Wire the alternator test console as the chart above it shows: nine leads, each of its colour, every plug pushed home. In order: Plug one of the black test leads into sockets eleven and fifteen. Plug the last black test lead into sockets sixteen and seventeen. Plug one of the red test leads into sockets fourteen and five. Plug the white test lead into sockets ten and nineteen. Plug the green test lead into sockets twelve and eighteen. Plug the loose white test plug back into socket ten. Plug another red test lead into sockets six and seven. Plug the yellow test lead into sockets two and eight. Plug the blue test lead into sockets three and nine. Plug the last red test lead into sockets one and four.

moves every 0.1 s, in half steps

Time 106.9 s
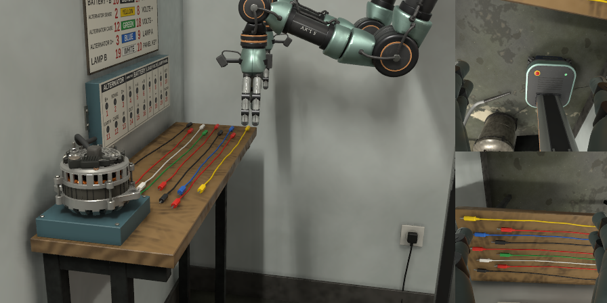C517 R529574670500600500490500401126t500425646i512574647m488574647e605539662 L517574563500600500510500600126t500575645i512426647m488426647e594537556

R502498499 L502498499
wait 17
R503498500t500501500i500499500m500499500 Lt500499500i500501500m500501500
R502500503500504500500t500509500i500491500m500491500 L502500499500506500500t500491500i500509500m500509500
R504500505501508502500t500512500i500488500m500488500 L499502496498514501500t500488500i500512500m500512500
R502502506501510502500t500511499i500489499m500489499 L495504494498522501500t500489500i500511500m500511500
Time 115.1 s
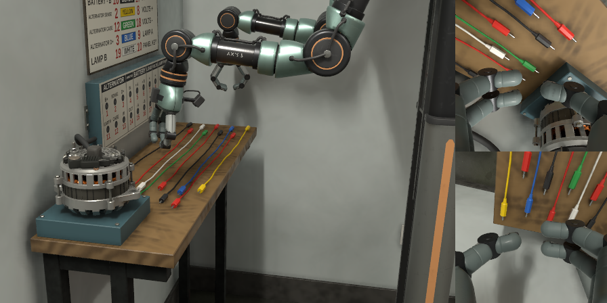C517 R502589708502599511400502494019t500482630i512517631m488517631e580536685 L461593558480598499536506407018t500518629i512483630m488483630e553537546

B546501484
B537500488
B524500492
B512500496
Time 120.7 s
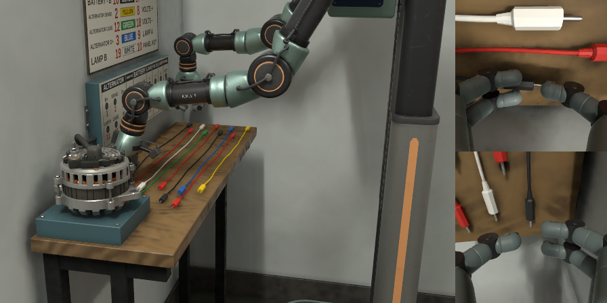C517 R470612726502599514403499525019t500482630i512517631m488517631e543539691 L436624576471595508474500404018t500518629i512483630m488483630e529551556

L521476495500498500500
L510458497500494500500
L504460499502484499500
L506476501503474498500
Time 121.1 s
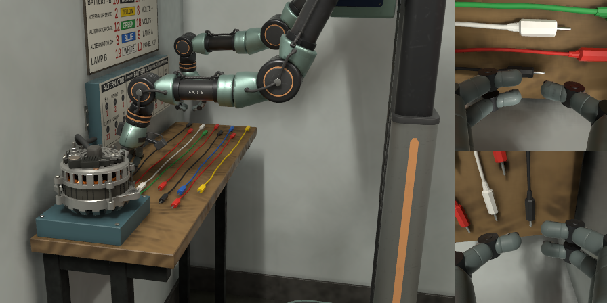C517 R470612726502599514403499525019t500482630i512517631m488517631e542539691 L438618575471595507479501402018t500518629i512483630m488483631e533553555

L506486501503468498500
L506492501503464498500
L507492500503460498500
L507492500503460498500
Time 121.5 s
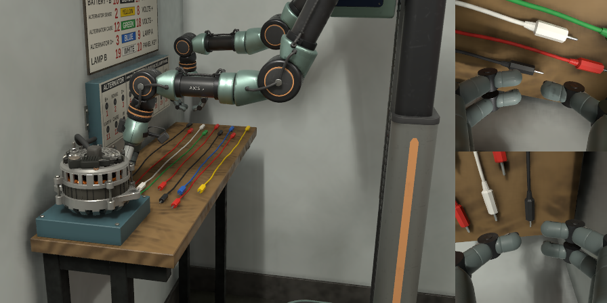C517 R470612726502599514403499525019t500482630i512517631m488517631e542539691 L439616575472596502505503400018t500518629i512483630m488483631e534553557

L507492500505460496500
L506492501505460496500
L506492501503462498500
L508494501503462498500
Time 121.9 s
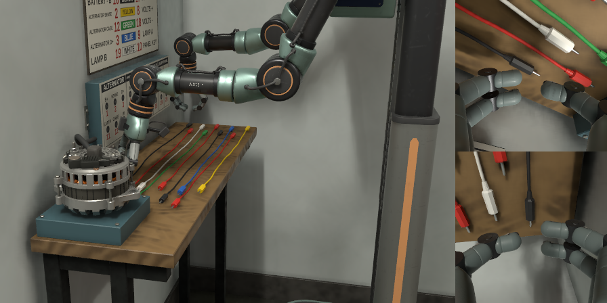C517 R470612726502599514403499525019t500482630i512517631m488517631e542539691 L440615576474596497533506406018t500518629i512483630m488483631e533552560

L507494500503462498500
L506492501503460498500
L507492500503460498500
L507492500505460496500
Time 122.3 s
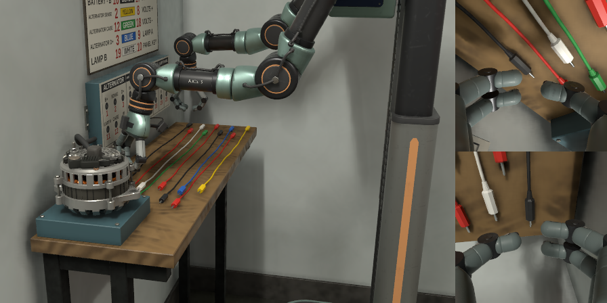C517 R470612726502599514403499525019t500482630i512517631m488517631e542539691 L442614576477597492559507419018t500518629i512483630m488483631e532552562

L507492500505462496500
L506492501503462498500
L507494500503462498500
L506494498503462498500
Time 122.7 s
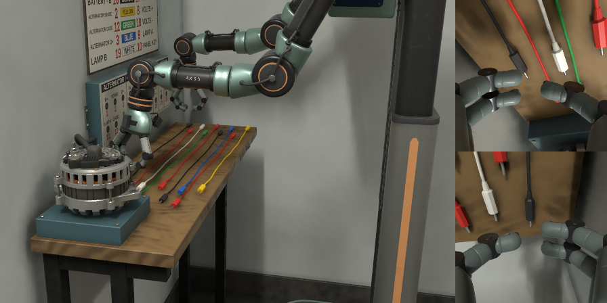C517 R470612726502599514403499525019t500482630i512517631m488517631e543539691 L443613576482598489579508439018t500518629i512483630m488483631e531551563

L506492498503460498500
L507492500503460498500
L507494500503464498500
L506494501503470498500
